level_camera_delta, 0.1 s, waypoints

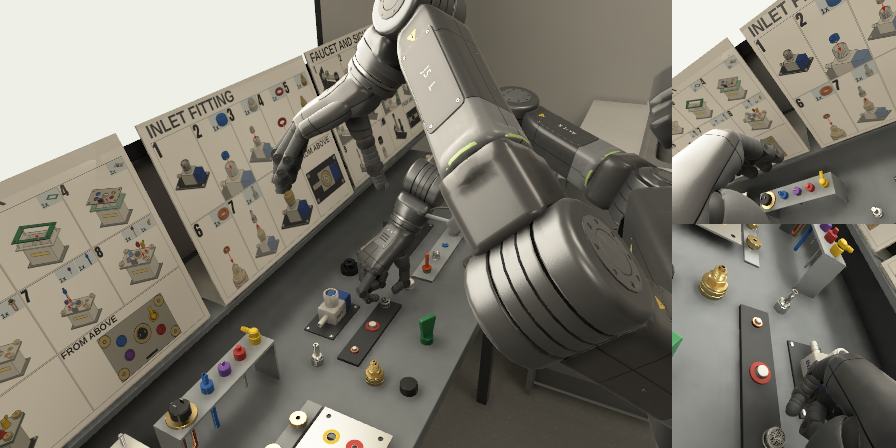R 51 615 773, 0 100 1, -87 1 -49, 16, tips 17 25 107, 17 69 107, 6 43 74, -10 41 66, -22 39 60. L -21 288 602, 0 100 0, 97 0 -23, 96, tips 15 12 123, 21 -106 124, 4 -106 125, -13 -107 122, -28 -104 102. Base. Camera 638, -3 51 86, 100 6 0

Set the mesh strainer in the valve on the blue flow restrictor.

R498513501500500500501t500500500i500500500m500500499r500500499l501501499 L500500500 B500499500
